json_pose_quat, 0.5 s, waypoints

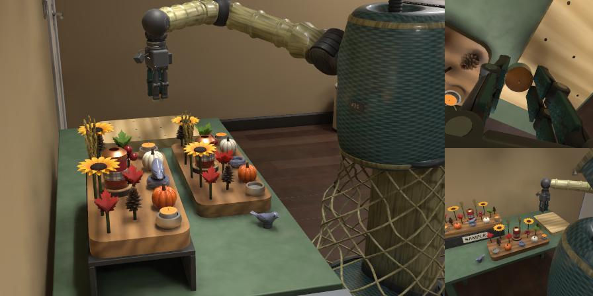R 594 -518 207, 0 -1 -100, -20 -98 1, 35. Camera 1636 1153 746, -58 -73 -35, -78 62 0
{"arm": {"position": [0.594, -0.518, 0.207], "rotation": [0.006, 0.995, -0.102, 0.003], "gripper": 0.035}}

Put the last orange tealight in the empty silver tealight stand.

{"arm": {"position": [0.558, -0.328, 0.214], "rotation": [0.003, 0.990, -0.139, -0.001], "gripper": 0.032}}
